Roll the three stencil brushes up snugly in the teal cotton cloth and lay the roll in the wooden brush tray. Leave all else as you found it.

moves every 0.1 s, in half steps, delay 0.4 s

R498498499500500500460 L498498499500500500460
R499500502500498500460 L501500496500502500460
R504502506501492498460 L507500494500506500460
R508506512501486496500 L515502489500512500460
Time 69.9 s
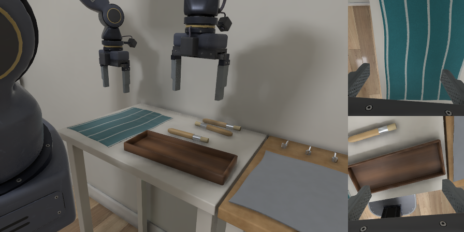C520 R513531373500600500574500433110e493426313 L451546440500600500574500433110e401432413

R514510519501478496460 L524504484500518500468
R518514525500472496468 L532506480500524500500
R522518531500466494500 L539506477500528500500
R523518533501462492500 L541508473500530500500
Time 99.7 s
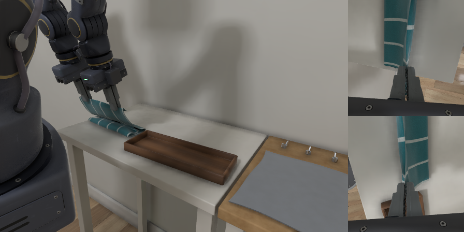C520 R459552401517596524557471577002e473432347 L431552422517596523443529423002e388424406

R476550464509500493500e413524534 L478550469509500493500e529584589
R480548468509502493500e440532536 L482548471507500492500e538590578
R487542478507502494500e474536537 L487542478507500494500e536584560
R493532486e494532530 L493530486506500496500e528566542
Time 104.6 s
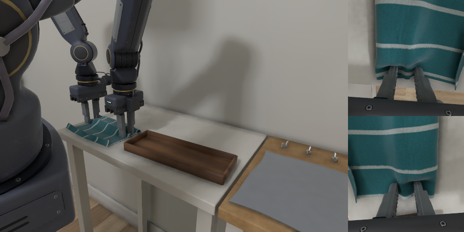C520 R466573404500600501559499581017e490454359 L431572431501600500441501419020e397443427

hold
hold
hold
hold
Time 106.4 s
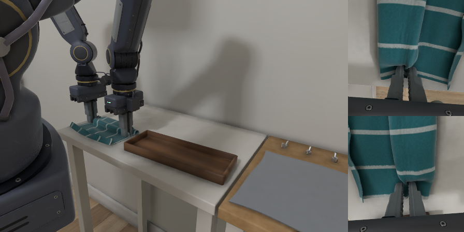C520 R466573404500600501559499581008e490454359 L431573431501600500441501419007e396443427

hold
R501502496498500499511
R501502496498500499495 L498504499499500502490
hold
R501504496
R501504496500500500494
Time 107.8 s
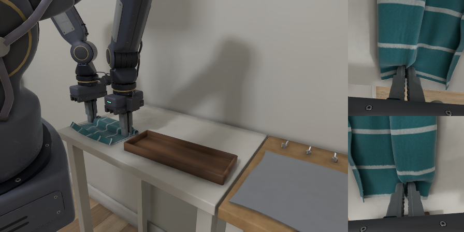C520 R466573404500600500559500581005e490454359 L431573431501600500441500419003e396443428

hold
R501498496 L498496499
R503488499 L500488500
R505476504 L503476503
R506466507 L507466505
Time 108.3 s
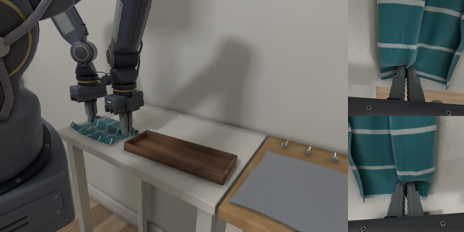C520 R466573404500600501559499581004e490454359 L431573431501600500441500419003e396443428

R503468503 L505468504
R503476503 L504478501
R502488501 L502488501
hold
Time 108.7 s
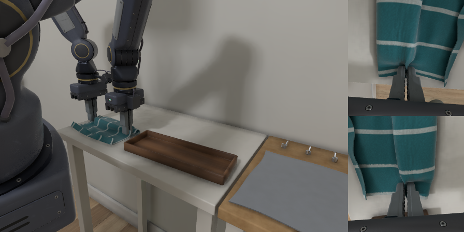C520 R466571405500600500559500581004e490453358 L431571431500600500441500419003e394442427

hold
hold
R501490503 L502490501
R506478507 L507478505
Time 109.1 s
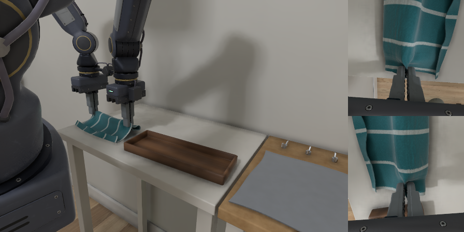C520 R467565406500600500559500581004e491451356 L432565432500600500441500419003e391440426

R512462513 L512462513
R520452521 L518452520
R533444526 L529444525
R544446524 L543446522
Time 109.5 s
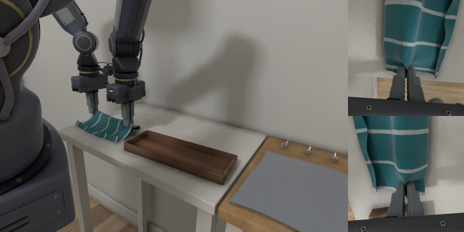C520 R467565406500600500559500581004e491450356 L432565433500600500441500419003e391439425

R560458511500498500500 L558456506
R574470493 L572470488500498500500
R587484471500496500500 L584486467500496500500
R592496453500496500500 L591496451500496500500
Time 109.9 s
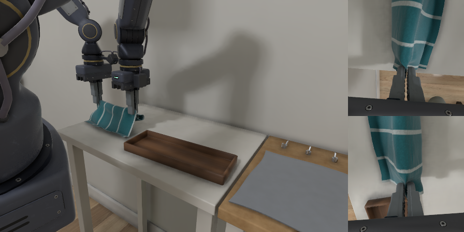C520 R470557410500600500559500581004e493448353 L435557436500600500441500419003e387437423

R598500445500496500500 L594500439500496500500
R596502444501496498500 L592500438501496498500
R599502443501496498500 L595502437501496498500
R596502444500496500500 L592502438500494500500
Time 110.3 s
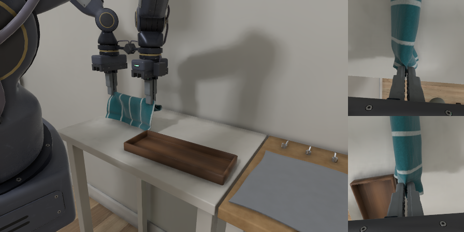C520 R486549410500600500558500582004e499447346 L451549436500600499442500418003e394437422

R596502444500496500500e539512447 L591502440
R596502444498496499500 L591502440500496500500
R585500450498496499500 L582502447501496498500
R570500459 L567500456
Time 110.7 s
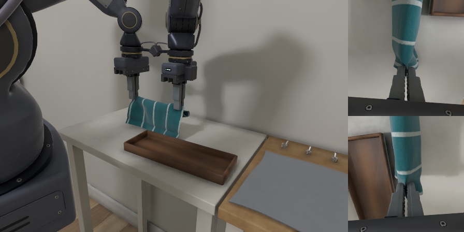C520 R505549400500600500555500583004e508446334 L469549425500600500444500417003e410441419

R548498472501498498500 L547500469501498498500
R532498480 L530500480
R514498493 L513498490
hold
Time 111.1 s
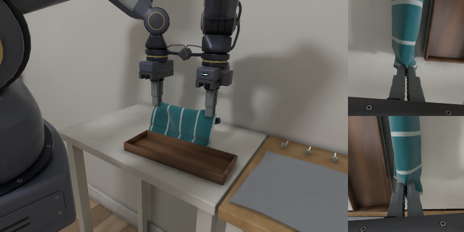C520 R528550388499600500553501585004e515448324 L491550411500600500447500415003e425447413

hold
hold
hold
hold
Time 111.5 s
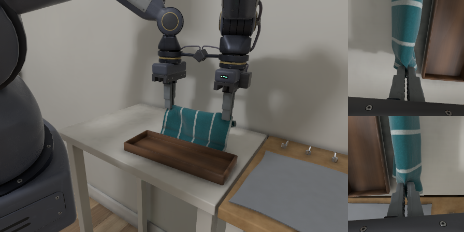C520 R536550384500600500552500585004e517449320 L498550406500600500448500415003e431450409

R496498500 L495498502
hold
hold
hold
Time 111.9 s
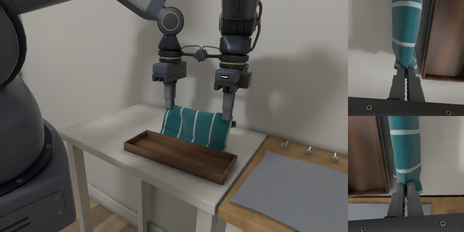C520 R536550384500600500552500585004e517449320 L498550406500600500448500415003e431450409

hold
R491508490506500496500 L491508490505500498500
R484518476512500492500 L484518476511500494500
R473522459520500489500 L473522459518500488500e501472466
R467522448523500486500 L465522447523500486500
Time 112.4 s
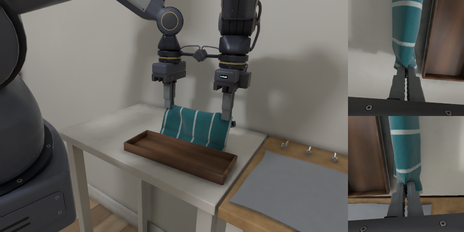C520 R535550384500600500552500585004e517449320 L498550406500600500448500415003e431450409

R461516441523500486500 L462518444523500486500
R461514441520500487500 L463514442520500487500
R463518448513500494500 L465518447
R467524454502500501500 L467526452
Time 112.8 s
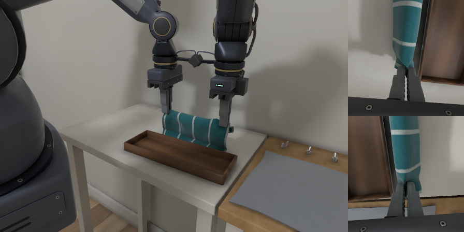C520 R533554379505600508552491585004e515445315 L495553402505600508448509415003e431446405

R471526460495500502500 L472528458495500502500
R477522465490500504500 L475522466491500507500
R490514483481500510500 L485514483482500512500
R501508503474500517500 L499508502474500517500
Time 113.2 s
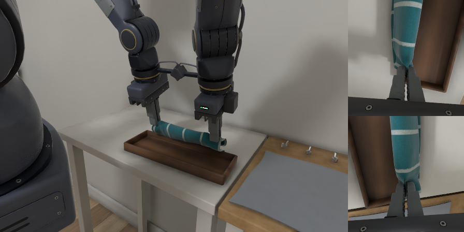C520 R526557368513597521550475583004e509437310 L489557391513597521449525418003e433439389

R510504519470500520500 L511504522469500518500
R513504527471500518500 L515504528469500518500
R512506529472500517500 L515506528472500517500
R511508526474500516500 L514508525474500516500
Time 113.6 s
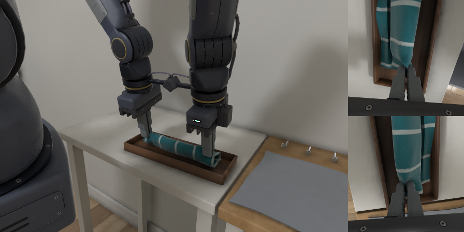C520 R521563360509598515551483584004e510438311 L483562383509598515448517416003e435441390

R510506519480500511500 L511508520480500511500
R507504514486500507500 L506506513486500507500
R502502505 L502502505
R499502502497500501513 L499502502497500501514
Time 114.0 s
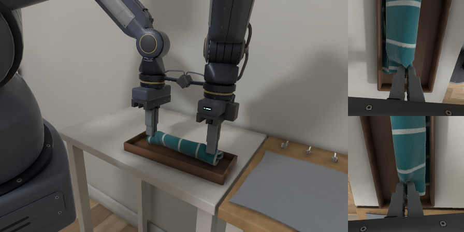C520 R524564365496600493552508585004e517448316 L486564388496600493448492415003e434452408

R499502497
R498502499 L497502501
hold
hold
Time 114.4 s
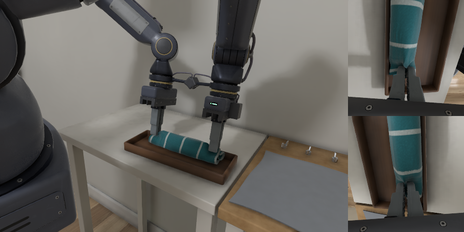C520 R526565368489598482551521583004e520454322 L488565391489598482448479417003e434459414

hold
hold
hold
R499486502 L499486502
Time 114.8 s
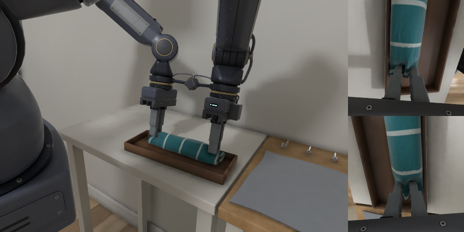C520 R526566368489598482551521583017e520455323 L488566391489598482449479417017e434460414

R503470503503500499540 L500470504503500499540
R508450497505500498540 L491450507505500498540
R514438482509500495540 L474438507509500495540
R524434462515500489540 L452434507515500489540
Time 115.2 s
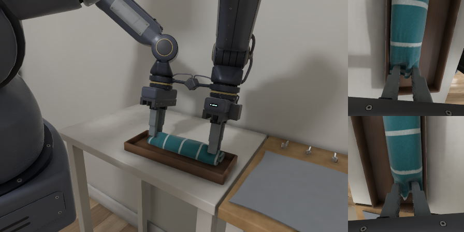C520 R526566368489598482551521583017e520455323 L488566391489598482449479417017e434460414

R529438445521500485540 L436438504520500487540
R525450448520500489529 L439452501520500489535
R519466464514500493500 L456468502515500491500
R511484483509500495500 L477484504
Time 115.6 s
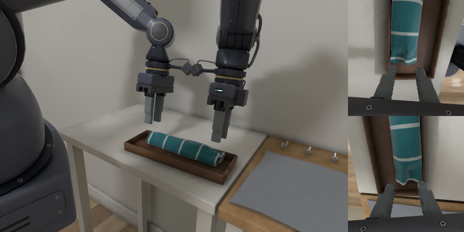C520 R528557367491599486551517584036e517448317 L487557392491599485448483416031e430452413

L493494501503500499500
hold
hold
R496498499
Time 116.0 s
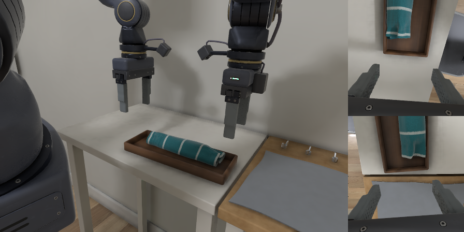C520 R534546357499600500552500585079e511438302 L475546393500600499448500415080e417437408

hold
hold
hold
hold
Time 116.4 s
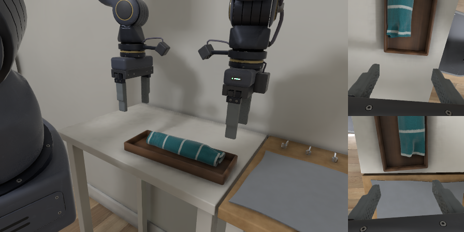C520 R534546357500600501552499585079e511437301 L474546393500600500448500415080e417436407

hold
hold
hold
hold
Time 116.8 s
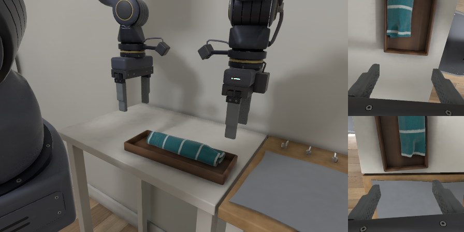C520 R534546356500600501552500585079e510437301 L475546393500600500448500415080e417436407

hold
hold
hold
hold
